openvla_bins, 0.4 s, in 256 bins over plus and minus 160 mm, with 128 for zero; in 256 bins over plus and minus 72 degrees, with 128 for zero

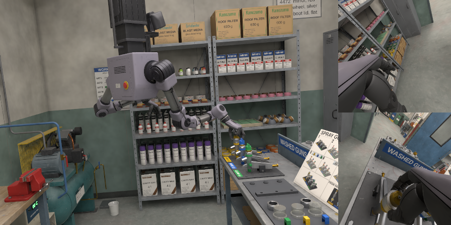R 446 175 1816, 8 99 13, 94 -3 -34, 37, tips 8 19 124, 23 71 125, 5 72 125, -12 42 57, -28 40 51. L -115 30 2169, 8 99 13, -76 14 -64, 96, tips 15 12 123, 26 -105 124, 5 -106 125, -16 -106 122, -40 -102 103. Base. Camera 583, -8 -99 -13

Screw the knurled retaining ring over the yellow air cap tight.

128 127 128 127 119 127 95 121 102 136 129 141 131 128 141 133 128 128 128 128 129 127 128 128 128 128 128 128 255 128 128 128 128 128 128 128 128 128 128 128 128 128 128 128 128 128 128
